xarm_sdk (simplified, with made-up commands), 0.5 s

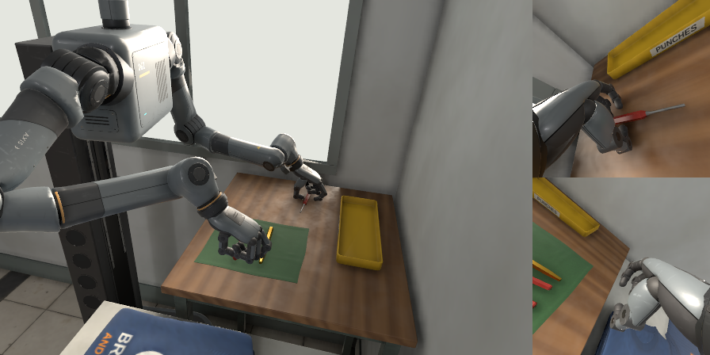R 407 -278 125, 0 -1 -100, 99 -13 0, 20, tips 17 21 108, 26 71 109, 6 44 75, -13 40 67. L 565 208 -2, 0 0 -100, -99 -14 0, 19, tips 17 -22 107, 26 -70 108, 6 -44 75, -13 -40 67. Base. Camera 495 -880 651, -7 88 -47, 99 10 5
right.set_servo_cartesian([406.9, -278.0, 124.6, 179.8, 0.3, 82.5])
right.set_gripper_position(174)
right.move_thumb(17.0, 21.2, 107.9)
right.move_index(26.2, 71.0, 109.4)
right.move_middle(5.6, 43.6, 74.7)
right.move_ring(-13.1, 40.3, 66.7)
left.set_servo_cartesian([565.3, 207.8, -2.0, -179.9, 0.0, -81.8])
left.set_gripper_position(165)
left.move_thumb(16.9, -22.0, 106.8)
left.move_index(26.1, -70.3, 108.0)
left.move_middle(5.6, -43.9, 74.7)
left.move_ring(-13.1, -40.4, 66.5)
base.move(0.0, 0.0, 0.0)

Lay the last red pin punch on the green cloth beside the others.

right.set_servo_cartesian([408.2, -277.8, 124.2, 179.9, 0.3, 82.5])
right.set_gripper_position(175)
right.move_thumb(16.8, 20.8, 108.2)
right.move_index(25.9, 71.1, 109.3)
right.move_middle(5.6, 43.8, 74.2)
right.move_ring(-13.1, 40.4, 66.6)
left.set_servo_cartesian([564.2, 207.4, -2.8, -180.4, 0.1, -81.9])
left.set_gripper_position(86)
left.move_thumb(17.2, -27.1, 107.4)
left.move_index(24.8, -62.0, 108.6)
left.move_middle(5.6, -44.1, 74.6)
left.move_ring(-13.1, -40.4, 67.0)
base.move(0.1, 0.0, 0.0)
